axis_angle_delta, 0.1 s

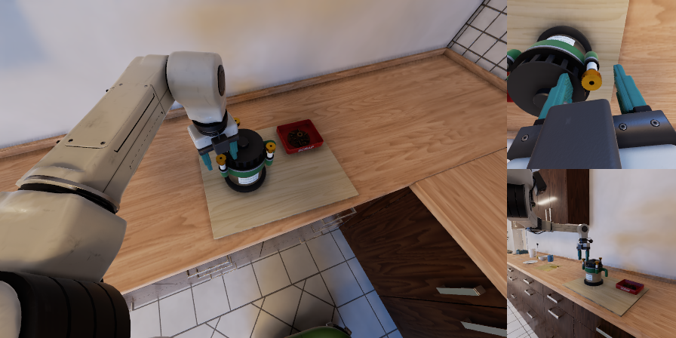R 800 192 194, 0 0 -100, -26 97 0, 60. Base. Head -14 59. Camera 508 178 601, 50 -13 -86, -25 -97 0

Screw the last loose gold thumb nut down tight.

position: -0.1 -0.1 1.7; rotation: 0.90 0.34 -0.25 0.1
base: 0.0 0.0 0.0
head: 0.1 0.0
